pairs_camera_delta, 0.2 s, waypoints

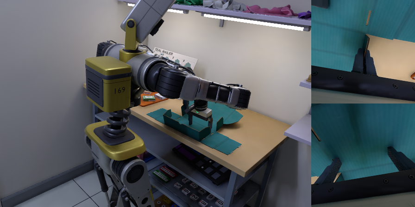R 236 125 1369, 5 85 52, -73 -32 61, 109. L 177 17 1496, 4 86 50, -71 -33 62, 3. Base. Camera 660, 8 -91 -40

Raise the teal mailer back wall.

R: position x=+1 y=+17 z=+2 rotation rx=-0.7 ry=+0.9 rz=+0.7 grip=+1 | L: position x=-13 y=+2 z=-14 rotation rx=+4.2 ry=+2.3 rz=-3.2 grip=+1 | base forward=+0 left=+0 turn_left=+0.0
